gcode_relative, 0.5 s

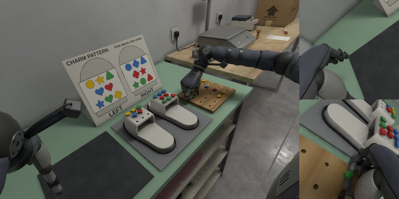R 533 -253 14, 0 2 -100, 2 100 2, 8, tips 18 30 106, 18 63 108, 7 44 69, -10 40 61, -21 39 55. L 482 356 174, 0 0 -100, -100 -2 0, 96, tips 15 12 123, 21 -103 125, 4 -106 126, -13 -107 121, -28 -104 102. Camera 158 303 491, 64 -50 -58, -67 -74 -10

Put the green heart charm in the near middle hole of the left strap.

T1 G91 G1 X0.4 Y8.9 Z36.1 A0.0 B0.0 C0.0 S5.1
T1 M100 (middle) 0.0 1.1 -2.9
T1 M100 (ring) 0.1 0.9 -0.6
T1 M100 (little) -0.1 0.6 -1.1
